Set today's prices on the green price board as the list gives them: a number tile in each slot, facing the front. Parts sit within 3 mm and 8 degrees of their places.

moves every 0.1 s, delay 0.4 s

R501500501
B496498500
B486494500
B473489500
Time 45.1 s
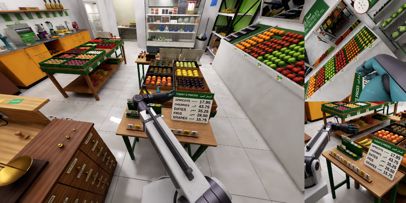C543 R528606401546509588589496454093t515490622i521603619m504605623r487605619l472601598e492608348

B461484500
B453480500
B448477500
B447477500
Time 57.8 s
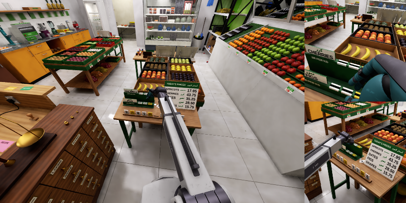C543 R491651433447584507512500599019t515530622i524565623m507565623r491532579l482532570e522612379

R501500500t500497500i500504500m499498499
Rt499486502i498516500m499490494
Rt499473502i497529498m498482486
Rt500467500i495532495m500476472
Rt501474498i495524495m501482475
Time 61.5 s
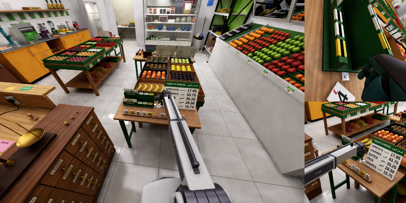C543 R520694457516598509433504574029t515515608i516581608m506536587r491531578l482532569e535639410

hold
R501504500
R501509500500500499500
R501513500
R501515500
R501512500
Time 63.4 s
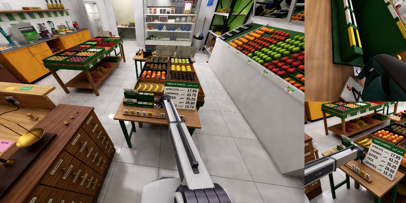C543 R520705456517598509433505574029t515514608i516581608m506536587r491531579l482532570e535649410

hold
hold
hold
hold
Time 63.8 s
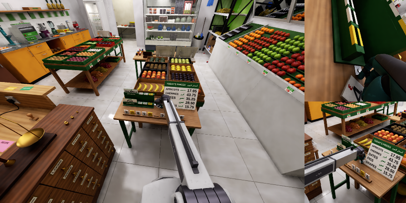C543 R521705457517598509433505574029t515514608i516581608m506536587r491531579l482532570e534650410

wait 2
R500501500
hold
Rt501503499i501498497
Rt501505498i501495497
R501501501t501505498
Rt501504498i501496499
Rt501504498i501495500
Rt501504498i501495500
R500500500t500501500i500499500
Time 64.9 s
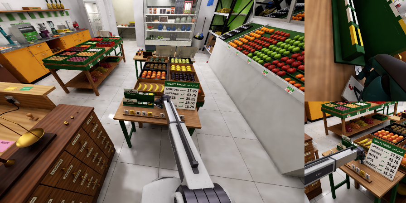C543 R521706456517598509433505574026t516517607i516579606m506536587r491531579l482532570e534650409

R500501500t500502500i500498499m500499498r500499498l501500499
Rt500503499i500496498m500498496r500499496l501499496
Rt500504499m500498496l502499496
R501501500i500496499m500498496r500499496l502499496
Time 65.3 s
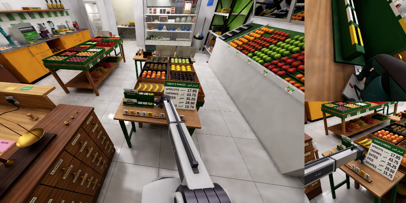C543 R521706456518598509433505574018t517522605i517574605m506536587r491531579l482532570e534650410

Rt500505499m500498496r500499496l501500496
Rm500498496r500499496l501499496
R501502500m501499496r500499496l501499496
Rm501499496r500499496l501500497
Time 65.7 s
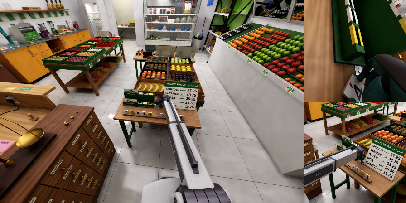C543 R521706456517598509433505574017t517522605i517573604m506535584r491531576l482532568e534650409

hold
Rm500500497r500499496l500501498
hold
hold
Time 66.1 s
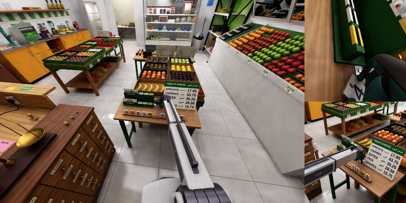C543 R521706456517598509433505574016t517522605i517573604m506533580r492530572l483531563e534650409

R500498501m500500498r500500497
R500496501
R499494500
R497493499
R496491499t500502499i500497500m500500499r500501498
R496491498t500498500i500500501m499504513r499503511l499501512
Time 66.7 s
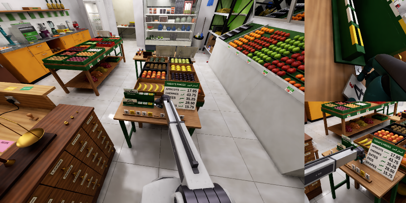C543 R520706456517598509433505574015t517522605i517573605m507532575r492528568l483531559e534650410

R498495498t500501500i500498501
Rt500503501i500497501
Ri500496500m500502504l500501504
Rt501504500i501496500
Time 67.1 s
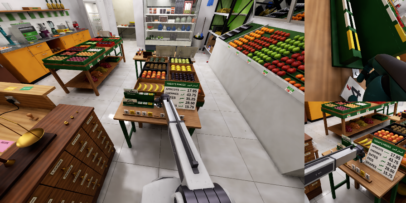C543 R519702456518598509433505574009t517527604i518569604m507532573r492529567l483531558e533647409

Ri501495500
Rt500502499
Rt500502500i501495499
Rt500503500i501495499
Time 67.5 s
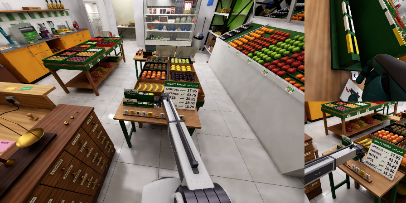C543 R519701456518598509433505574007t517529604i518566605m506536586r491532578l482532570e533646409

Rt500503500i500495498
Rt500503500i500495499
Rt500503500i500495499
Rt500503500i501496499
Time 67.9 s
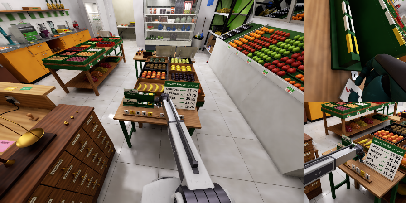C543 R519701456518598509433505574002t518532604i519561605m506536586r491532578l482532570e533646409

Rt500503500i500500499
R501500501500501500500t500497500i499508502
R502501502501503501500t500493501i498511502
R502503503501504502500t500490500i498513502
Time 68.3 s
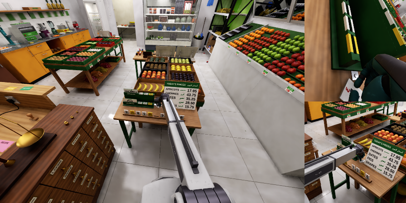C543 R519701456518598509433505574000t518536604i519555603m506536586r491532578l482532570e533646409

R503503504501504502500t499490501i498512501
R503503505501505502500t499489502i499511500
R503503504501505502500t499489503i499511500
R502503503501504502500t498488503i498510504
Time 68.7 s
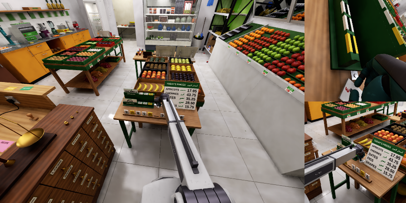C543 R519701456517598509435504576000t518535604i519560604m506537587r491532578l482532570e533646408

R502502502t499492502
Ri499504503
R501500501500501500500
hold
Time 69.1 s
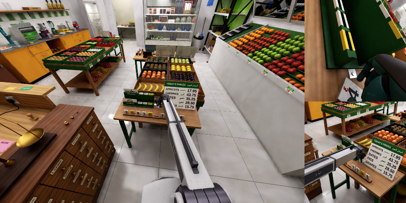C543 R520703458515598510440501580019t517522606i517574605m506537587r491532578l482532570e533648409

hold
hold
R500501500
R500503500
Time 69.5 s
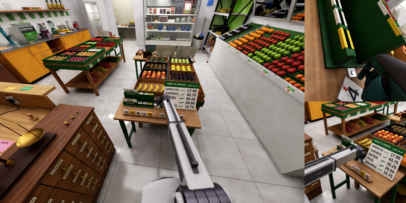C543 R520703458514599510442500582030t516514608i515581609m506537587r491532578l482532570e533649409

R501504500
R501504500
R501504500
R500505500
R500505500
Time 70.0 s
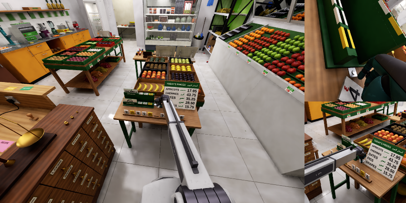C543 R520704458514598510442500582030t516514608i515582609m506537587r491532578l482532570e533650409

R500499500
hold
hold
hold
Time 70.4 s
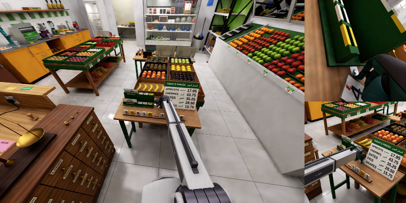C543 R520706458514598510443500582029t516514608i515581608m506537587r491532578l482532570e533651409

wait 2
Ri500501500
hold
R500501500
hold
R500502500500499500500t501503498i501498497
Rt501505498i501495497
hold
Rt500505498i500496499
Rt500504498i500496499
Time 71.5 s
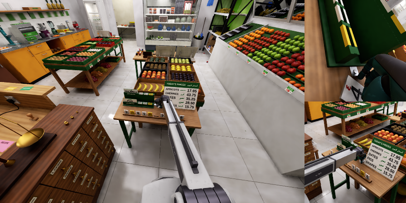C543 R520705458514598510443500582030t516514608i515581608m506537587r491532578l482532570e533651409

Ri501495500
R501499500t501504499i501495500
Rt500499500i500495500
R501501501i500497500
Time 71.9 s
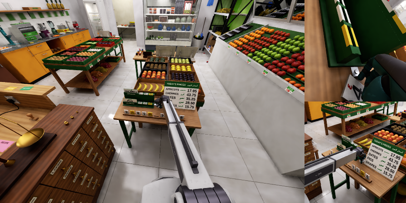C543 R520706458514598510442500581022t516519606i516577606m506537587r491532578l482532570e533651409

Rt500503499i500497499m500499499r500499498
R501502500t500505499m500498496r501499496l501499497
Rl501499496
Ri501497499m500498496r500499496
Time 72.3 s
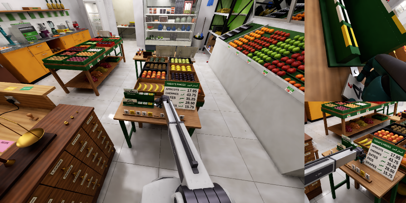C543 R520706458514598510442500581018t517521605i517573606m506537587r491532578l482532570e533651409

Rm500498496r500499496l501499496
Rm500498496r500499496l501500497
hold
Rm500500497r500499496l501500498
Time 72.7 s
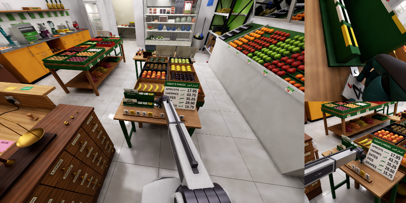C543 R520706458514598510442500581017t517521605i517572605m506535584r491531577l482532568e533651409

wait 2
R501501500500501500500m500500498r500500497
R500501498500503500500
R500501495500505500500
R500501493500507500500
R499501491500508500500
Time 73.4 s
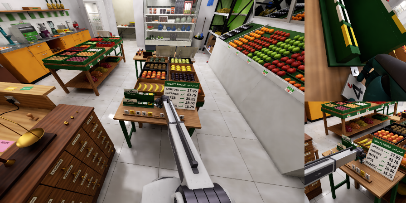C543 R520706458514598510442500581016t517521605i517572605m507533577r492529570l483531562e533651409

R499501489499510500500
R499501489499511501500
R499501488499512502500
R499501488498512503500
